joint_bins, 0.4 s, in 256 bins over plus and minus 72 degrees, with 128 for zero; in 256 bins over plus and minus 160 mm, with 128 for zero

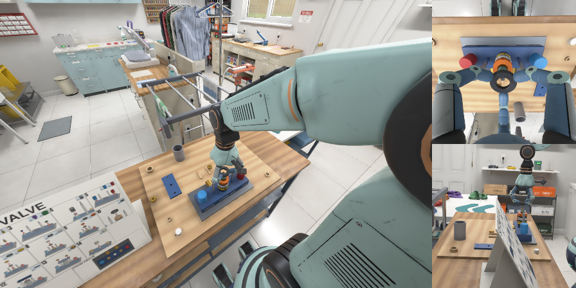R joints 6 -11 128 1 54 -66, 294 -33 176, 0 0 -100, 51 86 0, 39, tips 0 -29 132, 23 12 131, -24 13 131. Torso joints 243. Base. Camera 42 165 634, 60 -39 -69, -55 -84 0

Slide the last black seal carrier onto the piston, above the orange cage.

128 132 133 128 119 128 43 128 128 128 128 128 129 128 127 128 128 128 128 128
